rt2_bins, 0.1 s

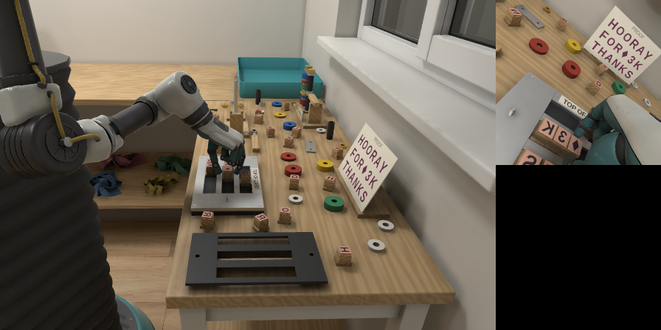R 302 -402 42, 0 0 -100, 47 -88 0, 15, tips 15 26 125, 15 69 126, 7 44 63, -10 42 56, -22 42 51. Base. Camera -384 -811 473, 79 41 -46, 47 -88 2

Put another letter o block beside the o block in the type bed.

0 128 128 129 128 128 128 215 128 128 128 128 128 128 128 127 130 128 128 130 128 128 129 128 128 128
